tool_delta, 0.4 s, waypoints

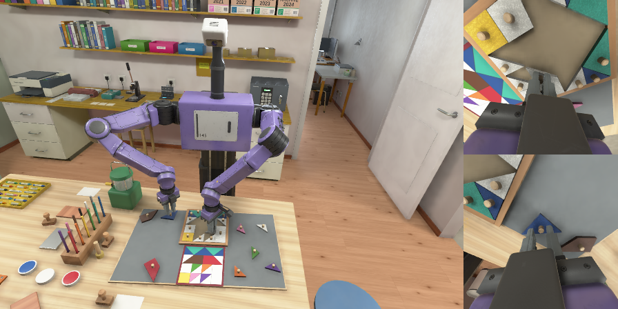R -267 857 895, 0 100 0, -72 0 -70, 23. L -56 864 800, 0 100 0, 63 0 78, 10. Base. Camera 907, 2 51 86, 100 -4 0

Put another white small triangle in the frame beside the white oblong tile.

L500501505500500500497
